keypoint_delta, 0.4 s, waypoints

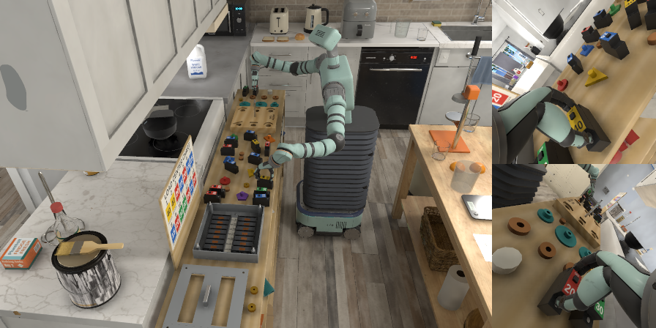R 22 1120 2468, 0 100 0, -25 0 -97, 43, tips 13 10 105, 18 66 105, 4 66 105. L 44 1119 1428, 0 100 -1, 95 0 -32, 44, tips 12 -10 105, 18 -66 106, 4 -67 105. Base. Camera 2012, -2 58 81, 100 4 0

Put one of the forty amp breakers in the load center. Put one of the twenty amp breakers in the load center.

R501438500496500485504500514t502522496i499486498m500491499 L499438502487501507515501497t502478496i499515497m500508499 B500500500
